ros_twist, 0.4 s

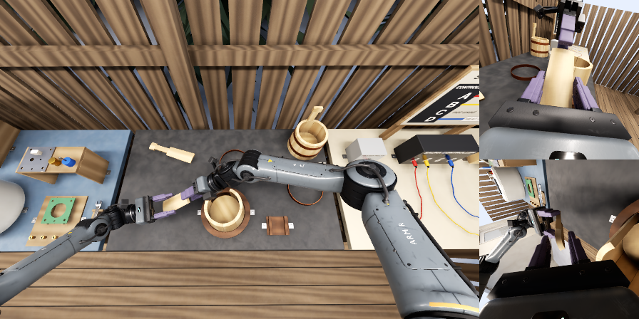R 380 185 1017, -21 78 -58, 15 -56 -81, 36. L 360 264 971, 26 -96 -6, -96 -26 1, 55. Base. Head 0 66. Camera 219 0 1708, 41 0 -91, 0 -100 0

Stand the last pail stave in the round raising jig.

right_twist: {linear: {x: -0.011, y: 0.039, z: -0.028}, angular: {x: 0.00, y: 0.00, z: 0.00}}
right_gripper: {position: 0.000}
left_twist: {linear: {x: 0.000, y: 0.000, z: 0.000}, angular: {x: 0.00, y: 0.00, z: 0.00}}
left_gripper: {position: 0.045}
cmd_vel: {linear: {x: 0.000, y: 0.000}, angular: {z: 0.000}}
head: {pan: 0.00, tilt: 0.00}
